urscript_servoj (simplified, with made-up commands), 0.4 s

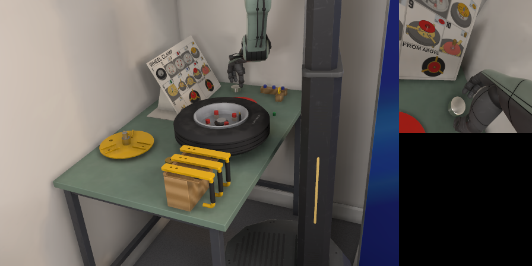R joints 80 28 54 19 -50 -32, 261 -642 788, 0 0 -100, 56 -83 0, 62, tips 19 16 149, 31 97 150, 8 96 150, -13 48 80. Torso joints 724. Base. Camera -68 1448 1647, 22 -85 -47, -97 -21 -8
servoj([1.3971, 0.4944, 0.9492, 0.3268, -0.8669, -0.5628])
rq_move(119)
set_thumb([0.019, 0.016, 0.149])
set_index([0.031, 0.097, 0.150])
set_middle([0.008, 0.096, 0.150])
set_ring([-0.013, 0.048, 0.080])
set_torso([0.724])
set_base([0.000, 0.000, 0.0000])

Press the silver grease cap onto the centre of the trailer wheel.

servoj([1.3876, 0.5186, 0.8480, 0.3514, -0.7894, -0.5878])
rq_move(120)
set_thumb([0.019, 0.017, 0.149])
set_index([0.031, 0.096, 0.150])
set_middle([0.008, 0.095, 0.150])
set_base([0.000, 0.000, 0.0002])
